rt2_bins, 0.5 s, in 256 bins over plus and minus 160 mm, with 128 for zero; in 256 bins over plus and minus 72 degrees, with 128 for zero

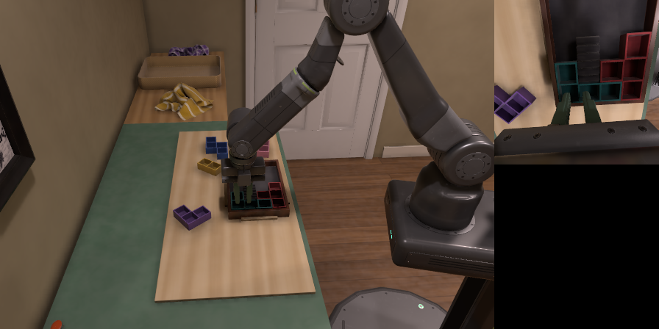R 562 18 63, 0 -1 -100, -96 -28 0, 20. Base. Camera 394 816 746, 16 -80 -57, -98 -20 0

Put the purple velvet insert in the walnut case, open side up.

0 192 160 136 129 128 172 209 128 128 128
